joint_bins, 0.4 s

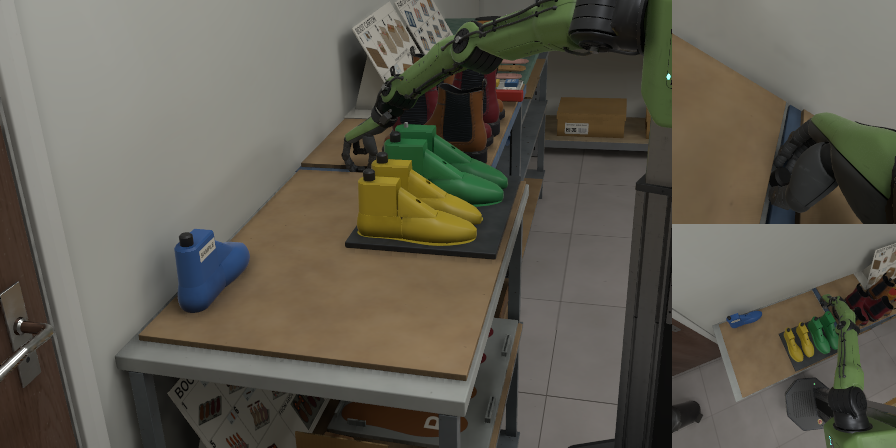R joints -60 62 24 24 133, -93 -810 17, -1 0 -100, 16 -99 0, 24, tips 15 28 125, 24 66 126, 6 67 125, -10 41 66. Torso joints 764. Base. Camera 1494 339 746, -72 -56 -41, -59 80 -7

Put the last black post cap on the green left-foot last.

128 128 128 128 128 9 128 131 127 128 126 128 128 127 128 128 128 128 128 128 128 128
